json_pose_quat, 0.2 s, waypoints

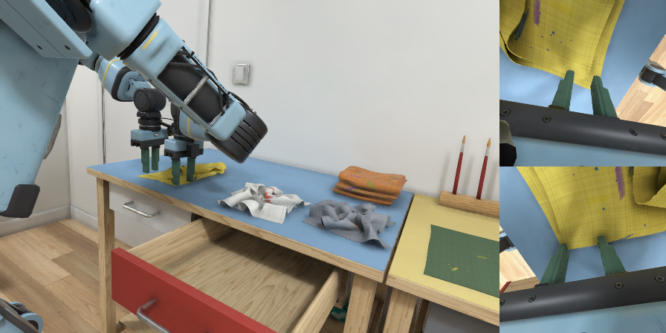R 454 -78 796, 0 0 -100, 100 -9 0, 43. L 443 47 808, 2 0 -100, -100 -5 -2, 26. Base. Camera -199 -667 1058, 85 47 -23, 50 -86 9
{"right": {"position": [0.454, -0.078, 0.796], "rotation": [0.002, -0.738, -0.675, -0.001], "gripper": 0.043}, "left": {"position": [0.443, 0.047, 0.808], "rotation": [0.007, -0.725, 0.689, -0.009], "gripper": 0.026}, "base": [0.000, 0.000, 0.000]}

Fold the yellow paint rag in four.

{"right": {"position": [0.454, -0.078, 0.808], "rotation": [0.002, -0.738, -0.675, -0.003], "gripper": 0.040}, "left": {"position": [0.434, 0.046, 0.798], "rotation": [0.014, -0.739, 0.673, -0.016]}}
